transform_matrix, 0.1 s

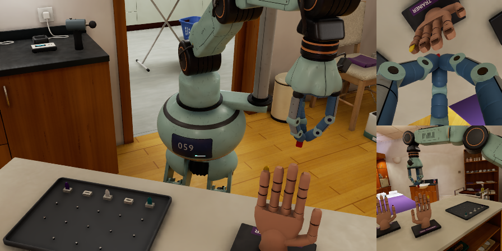R 524 326 327, 1 0 -100, 92 38 1, 0, tips 0 -8 147, 6 4 147, -8 5 147. Base. Camera 1192 267 684, -85 -21 -48, -25 97 1
matrix: -0.380 0.925 0.007 0.524 0.925 0.380 0.002 0.326 -0.001 0.007 -1.000 0.327; gripper: 0.000; thumb: 0.000 -0.008 0.147; index: 0.006 0.004 0.147; middle: -0.008 0.005 0.147
base: 0.000 0.000 0.000

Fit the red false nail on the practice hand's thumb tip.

matrix: -0.364 0.931 0.004 0.530 0.931 0.364 0.010 0.363 0.008 0.007 -1.000 0.289; thumb: 0.000 -0.003 0.145; index: 0.003 0.002 0.145; middle: -0.003 0.001 0.144
